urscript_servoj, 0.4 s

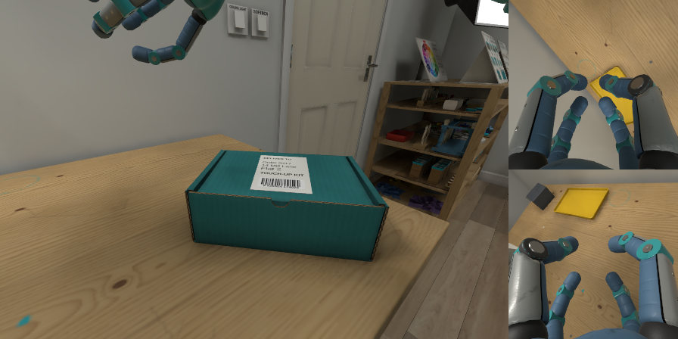R joints 80 21 -52 93 -93 48 -24, 429 167 258, 1 88 -47, 27 -46 -85, 45, tips 0 -29 123, 29 0 123, 0 29 123, -29 0 123. L joints 90 106 -47 125 -69 94 -88, 358 381 343, 38 0 -93, -65 -71 -27, 22, tips 0 18 123, 17 0 123, 0 -18 124, -18 0 123. Torso joints 368. Base. Head 5 24. Camera 171 7 212, 91 7 -41, 8 -100 0
servoj([1.4044, 0.3739, -0.9146, 1.6317, -1.6230, 0.8408, -0.4249]) # right
rq_move(164) # right
set_thumb([0.000, -0.029, 0.123]) # right
set_index([0.029, 0.000, 0.123]) # right
set_middle([0.000, 0.029, 0.123]) # right
set_ring([-0.029, 0.000, 0.123]) # right
servoj([1.5622, 1.8540, -0.8195, 2.1810, -1.1992, 1.6429, -1.5408]) # left
rq_move(210) # left
set_thumb([0.000, 0.018, 0.123]) # left
set_index([0.017, 0.000, 0.123]) # left
set_middle([0.000, -0.018, 0.124]) # left
set_ring([-0.018, 0.000, 0.123]) # left
set_torso([0.368])
set_base([0.000, 0.000, 0.0000])
set_head([0.0807, 0.4197])

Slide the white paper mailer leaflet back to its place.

servoj([1.4064, 0.3705, -0.9165, 1.6300, -1.6260, 0.8398, -0.4221]) # right
set_index([0.030, 0.000, 0.123]) # right
set_ring([-0.030, 0.000, 0.123]) # right
servoj([1.5602, 1.8607, -0.8199, 2.1835, -1.1972, 1.6387, -1.5447]) # left
set_index([0.018, 0.000, 0.123]) # left
set_base([-0.019, -0.007, 0.1196])
